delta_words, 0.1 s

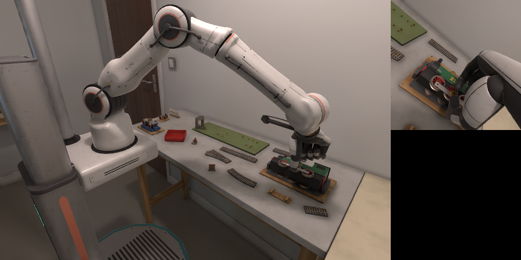R 362 441 630, 1 100 1, 65 -2 76, 4, tips 25 47 154, 26 83 156, 9 63 99, -14 59 89, -31 57 80. Camera 1376, -1 42 91, 100 2 0

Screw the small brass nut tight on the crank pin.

R right 0 close 1t490501500i509499500m500500500r500500500l501500500
